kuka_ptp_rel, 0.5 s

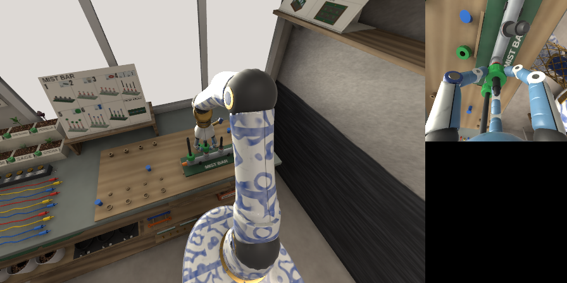R joints 13 28 14 105 -11 48 -161, 510 -17 893, 0 -2 -100, -98 21 -1, 32, tips 0 -24 146, 21 12 146, -21 12 146. Torso joints 493. Base. Camera 14 125 1515, 62 -22 -75, -34 -94 0

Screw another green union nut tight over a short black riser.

PTP_REL {A1 -0.53, A2 3.04, A3 -0.59, A4 0.97, A5 -1.28, A6 -3.91, A7 1.12}
GRIP(17.1)
